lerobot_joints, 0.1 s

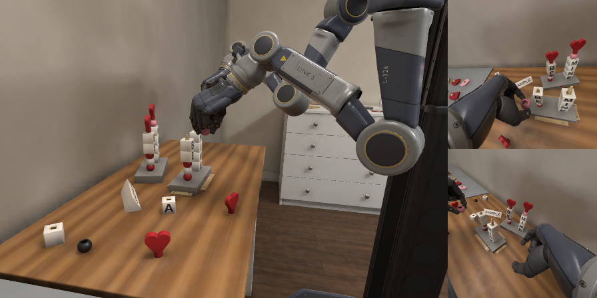R joints -17 32 51 96 20 -111 -39, 472 -198 202, -17 37 -91, 91 43 0, 27, tips 15 18 124, 15 76 125, 6 43 74, -10 40 66, -21 39 60. L joints 24 0 -53 118 -22 -80 64, 434 72 177, 20 -33 -92, -86 -51 -1, 11, tips 15 -27 124, 15 -62 125, 7 -44 64, -10 -43 57, -22 -42 52. Torso joints 665. Base. Camera 262 718 321, 18 -94 -28, -98 -19 2
{"right_j1.pos": -17.0, "right_j2.pos": 31.7, "right_j3.pos": 51.2, "right_j4.pos": 96.1, "right_j5.pos": 20.4, "right_j6.pos": -111.0, "right_j7.pos": -39.3, "right_grip.pos": 28, "right_thumb_x.pos": 15.4, "right_thumb_y.pos": 17.7, "right_thumb_z.pos": 124.2, "right_index_x.pos": 15.2, "right_index_y.pos": 76.0, "right_index_z.pos": 125.4, "right_middle_x.pos": 6.3, "right_middle_y.pos": 43.5, "right_middle_z.pos": 74.4, "right_ring_x.pos": -9.7, "right_ring_y.pos": 40.1, "right_ring_z.pos": 66.2, "right_little_x.pos": -21.4, "right_little_y.pos": 39.0, "right_little_z.pos": 59.7, "left_j1.pos": 23.8, "left_j2.pos": 0.0, "left_j3.pos": -53.3, "left_j4.pos": 117.6, "left_j5.pos": -22.3, "left_j6.pos": -80.5, "left_j7.pos": 63.7, "left_grip.pos": 11, "left_thumb_x.pos": 15.4, "left_thumb_y.pos": -27.3, "left_thumb_z.pos": 123.8, "left_index_x.pos": 15.3, "left_index_y.pos": -62.3, "left_index_z.pos": 125.1, "left_middle_x.pos": 6.8, "left_middle_y.pos": -44.3, "left_middle_z.pos": 63.8, "left_ring_x.pos": -9.7, "left_ring_y.pos": -42.5, "left_ring_z.pos": 57.2, "left_little_x.pos": -22.0, "left_little_y.pos": -41.8, "left_little_z.pos": 51.7, "t1.pos": 665.2, "forward.pos": 0.0, "left.pos": 0.0, "turn_left.pos": 0.0}

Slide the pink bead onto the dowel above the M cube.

{"right_j1.pos": -17.0, "right_j2.pos": 31.7, "right_j3.pos": 51.2, "right_j4.pos": 96.2, "right_j5.pos": 20.4, "right_j6.pos": -111.0, "right_j7.pos": -39.4, "right_grip.pos": 28, "right_thumb_x.pos": 15.5, "right_thumb_y.pos": 17.8, "right_thumb_z.pos": 124.2, "right_index_x.pos": 15.2, "right_index_y.pos": 75.9, "right_index_z.pos": 125.4, "right_middle_x.pos": 6.3, "right_middle_y.pos": 43.5, "right_middle_z.pos": 74.6, "right_ring_x.pos": -9.8, "right_ring_y.pos": 40.3, "right_ring_z.pos": 65.6, "right_little_x.pos": -21.5, "right_little_y.pos": 39.1, "right_little_z.pos": 59.7, "left_j1.pos": 14.7, "left_j2.pos": 16.5, "left_j3.pos": -56.3, "left_j4.pos": 112.8, "left_j5.pos": -16.5, "left_j6.pos": -91.4, "left_j7.pos": 77.2, "left_grip.pos": 0, "left_thumb_x.pos": 16.2, "left_thumb_y.pos": -34.6, "left_thumb_z.pos": 121.9, "left_index_x.pos": 16.3, "left_index_y.pos": -54.3, "left_index_z.pos": 123.1, "left_middle_x.pos": 6.7, "left_middle_y.pos": -43.9, "left_middle_z.pos": 64.3, "left_ring_x.pos": -10.7, "left_ring_y.pos": -43.3, "left_ring_z.pos": 55.8, "left_little_x.pos": -21.7, "left_little_y.pos": -42.0, "left_little_z.pos": 51.4, "t1.pos": 665.2, "forward.pos": 0.1, "left.pos": -0.1, "turn_left.pos": 0.0}
